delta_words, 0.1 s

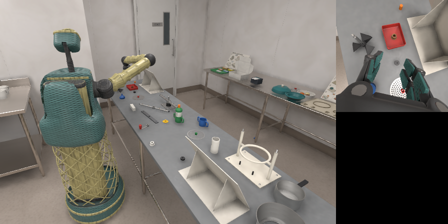R -475 699 2322, 2 91 42, 100 0 -5, 56. Base. Camera 930, 0 46 89, 100 -1 0

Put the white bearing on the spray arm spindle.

R right 1 up 10 near 54 tipnear 1 close 1 B500500500
